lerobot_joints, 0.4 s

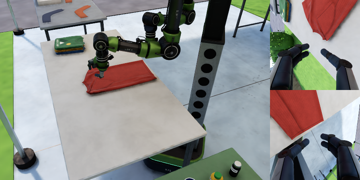R joints -61 -10 117 7 -102 132, 252 -3 205, 18 -50 -85, 30 -80 53, 30, tips 0 -24 145, 12 23 146, -12 23 147. L joints 25 -4 109 2 -104 -54, 484 324 206, 58 -33 -74, -65 37 -67, 31, tips 0 24 145, 12 -24 146, -12 -24 146. Torso joints 779. Base. Camera -55 1268 912, 24 -75 -62, -95 -30 0
{"right_j1.pos": -60.7, "right_j2.pos": -9.7, "right_j3.pos": 117.3, "right_j4.pos": 6.7, "right_j5.pos": -102.4, "right_j6.pos": 132.0, "right_grip.pos": 24, "right_thumb_x.pos": 0.0, "right_thumb_y.pos": -24.0, "right_thumb_z.pos": 145.3, "right_index_x.pos": 11.5, "right_index_y.pos": 23.2, "right_index_z.pos": 146.4, "right_middle_x.pos": -11.5, "right_middle_y.pos": 23.4, "right_middle_z.pos": 146.5, "left_j1.pos": 25.3, "left_j2.pos": -3.9, "left_j3.pos": 109.4, "left_j4.pos": 1.8, "left_j5.pos": -104.3, "left_j6.pos": -54.4, "left_grip.pos": 24, "left_thumb_x.pos": 0.0, "left_thumb_y.pos": 24.2, "left_thumb_z.pos": 145.3, "left_index_x.pos": 11.5, "left_index_y.pos": -23.7, "left_index_z.pos": 146.4, "left_middle_x.pos": -11.5, "left_middle_y.pos": -23.6, "left_middle_z.pos": 146.3, "t1.pos": 778.8, "forward.pos": 0.0, "left.pos": 0.0, "turn_left.pos": 0.0}

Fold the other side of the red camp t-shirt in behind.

{"right_j1.pos": -60.3, "right_j2.pos": -10.3, "right_j3.pos": 117.8, "right_j4.pos": 6.8, "right_j5.pos": -102.2, "right_j6.pos": 131.7, "right_grip.pos": 24, "right_thumb_x.pos": 0.0, "right_thumb_y.pos": -24.5, "right_thumb_z.pos": 145.2, "right_index_x.pos": 11.5, "right_index_y.pos": 23.6, "right_index_z.pos": 146.9, "right_middle_x.pos": -11.5, "right_middle_y.pos": 23.8, "right_middle_z.pos": 147.1, "left_j1.pos": 24.8, "left_j2.pos": -4.1, "left_j3.pos": 109.8, "left_j4.pos": 1.6, "left_j5.pos": -104.5, "left_j6.pos": -53.9, "left_grip.pos": 24, "left_thumb_x.pos": 0.0, "left_thumb_y.pos": 24.4, "left_thumb_z.pos": 145.2, "left_index_x.pos": 11.5, "left_index_y.pos": -23.3, "left_index_z.pos": 146.3, "left_middle_x.pos": -11.5, "left_middle_y.pos": -23.2, "left_middle_z.pos": 146.2, "t1.pos": 778.8, "forward.pos": 3.6, "left.pos": -16.9, "turn_left.pos": 2.5}
